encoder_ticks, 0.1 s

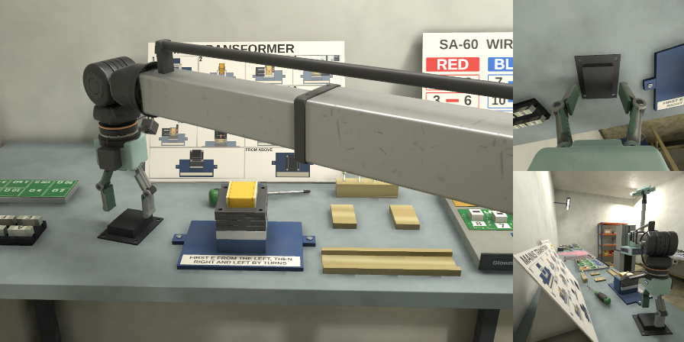R joints 36 88 262 262 0 -89 70, 849 -573 44, 0 0 -100, -96 28 0, 68. Torso joints 608. Base. Camera 566 285 505, 6 -91 -41, -100 -6 -2
2454,3055,262,262,2048,1041,2849,68,608,0,0,2048

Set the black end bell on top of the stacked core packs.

2454,3049,262,262,2048,1046,2850,68,608,0,0,2048
